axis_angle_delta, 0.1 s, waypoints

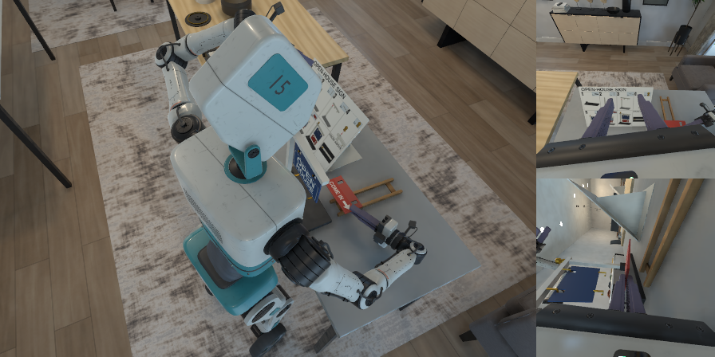R 452 -126 76, -8 99 -13, 1 -13 -99, 4. L 512 272 492, 73 -22 -65, -16 -98 14, 56. Base. Camera -178 -394 1190, 35 43 -83, 78 -63 0

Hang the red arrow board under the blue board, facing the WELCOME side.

right position: -0.2 -0.2 3.7; rotation: -0.48 -0.68 -0.56 0.3; gripper: 0.0
left position: 0.0 0.0 0.0; rotation: -0.07 0.01 -1.00 0.5
base: 0.0 0.0 0.0
